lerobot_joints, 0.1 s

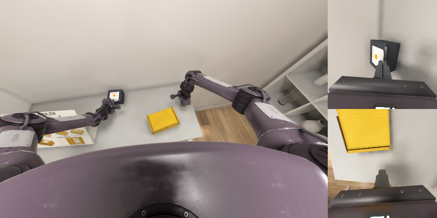R joints 56 25 -79 59 -69 -23 9, 525 -171 115, 0 0 -100, 96 30 0, 0. L joints 54 45 -121 62 23 -21 16, 609 370 94, 82 3 -57, -57 -2 -82, 1. Torso joints 909. Base. Camera 121 -4 841, 46 -3 -89, -7 -100 0
{"right_j1.pos": 56.0, "right_j2.pos": 25.4, "right_j3.pos": -79.2, "right_j4.pos": 58.9, "right_j5.pos": -68.6, "right_j6.pos": -22.9, "right_j7.pos": 8.9, "right_grip.pos": 0, "left_j1.pos": 54.2, "left_j2.pos": 45.2, "left_j3.pos": -120.7, "left_j4.pos": 61.7, "left_j5.pos": 23.3, "left_j6.pos": -21.2, "left_j7.pos": 16.0, "left_grip.pos": 1, "t1.pos": 909.3, "forward.pos": 0.0, "left.pos": 0.0, "turn_left.pos": 0.0}

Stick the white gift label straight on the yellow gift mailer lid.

{"right_j1.pos": 56.0, "right_j2.pos": 25.4, "right_j3.pos": -79.2, "right_j4.pos": 58.8, "right_j5.pos": -68.7, "right_j6.pos": -22.9, "right_j7.pos": 8.9, "right_grip.pos": 0, "left_j1.pos": 54.3, "left_j2.pos": 45.4, "left_j3.pos": -120.5, "left_j4.pos": 62.0, "left_j5.pos": 22.8, "left_j6.pos": -21.1, "left_j7.pos": 15.8, "left_grip.pos": 0, "t1.pos": 909.3, "forward.pos": -0.1, "left.pos": 0.0, "turn_left.pos": 0.0}
